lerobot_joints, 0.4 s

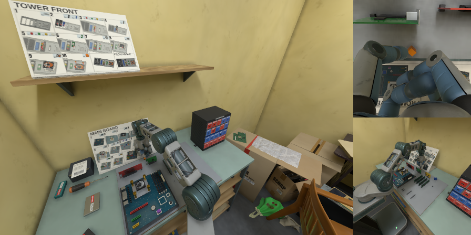R joints 35 -47 53 55 0 72 -34, 701 11 64, 0 0 -100, 70 72 0, 25, tips 0 -22 158, -17 0 122, 0 22 158, 23 0 94. Torso joints 591. Base. Camera 19 118 740, 76 -44 -48, -50 -87 0
{"j1.pos": 34.7, "j2.pos": -46.5, "j3.pos": 53.4, "j4.pos": 54.6, "j5.pos": -0.2, "j6.pos": 72.0, "j7.pos": -34.0, "grip.pos": 16, "thumb_x.pos": 0.0, "thumb_y.pos": -22.0, "thumb_z.pos": 157.6, "index_x.pos": -17.2, "index_y.pos": 0.0, "index_z.pos": 122.0, "middle_x.pos": 0.0, "middle_y.pos": 22.2, "middle_z.pos": 157.5, "ring_x.pos": 22.9, "ring_y.pos": 0.0, "ring_z.pos": 94.0, "t1.pos": 590.6, "forward.pos": 0.0, "left.pos": 0.0, "turn_left.pos": 0.0}

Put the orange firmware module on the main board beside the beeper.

{"j1.pos": 35.2, "j2.pos": -47.0, "j3.pos": 56.3, "j4.pos": 56.2, "j5.pos": -0.1, "j6.pos": 67.6, "j7.pos": -33.9, "grip.pos": 15, "thumb_x.pos": 0.0, "thumb_y.pos": -21.8, "thumb_z.pos": 157.6, "index_x.pos": -24.3, "index_y.pos": 0.0, "index_z.pos": 106.1, "middle_x.pos": 0.0, "middle_y.pos": 22.3, "middle_z.pos": 158.1, "ring_x.pos": 23.9, "ring_y.pos": 0.0, "ring_z.pos": 98.2, "t1.pos": 590.6, "forward.pos": -0.1, "left.pos": 0.0, "turn_left.pos": 0.0}
